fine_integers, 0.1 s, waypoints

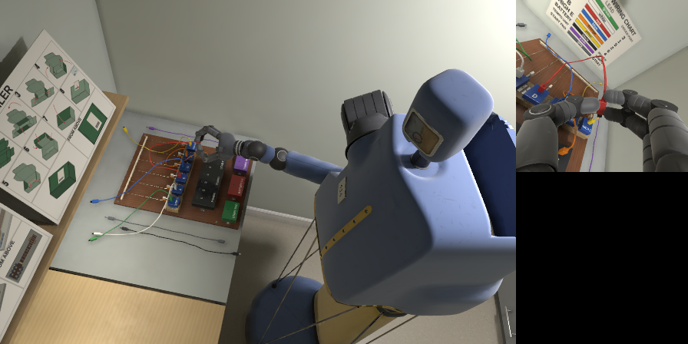R 546 -537 207, 87 -37 -33, -4 -72 69, 5, tips 0 -15 158, 15 12 160, -15 14 160. Base. Camera 511 478 1557, -13 -54 -83, -99 5 12
54642,-53684,20746,20856,4457,12399,508,0,-1471,15833,1517,1204,15995,-1517,1369,15975,0,0,0

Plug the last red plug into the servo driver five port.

49246,-52870,17437,21676,1953,14274,0,0,-1109,15598,1517,849,15812,-1517,1097,15875,-4,-2,-4
